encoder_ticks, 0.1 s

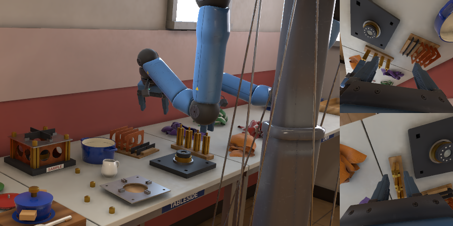R joints -36 17 84 0 -101 5, 454 52 130, 0 0 -100, -52 86 0, 37. L joints 29 -7 128 24 -108 -55, 405 297 228, 34 -25 -91, 59 81 0, 86. Torso joints 781. Base. Camera -1261 707 613, 94 -27 -23, -26 -96 7
1644,2241,3004,2048,898,2099,37,2376,1967,3501,2319,821,1423,86,781,0,0,2048

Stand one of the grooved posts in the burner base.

1644,2237,2972,2048,934,2099,37,2376,1967,3501,2319,821,1423,86,781,0,0,2048
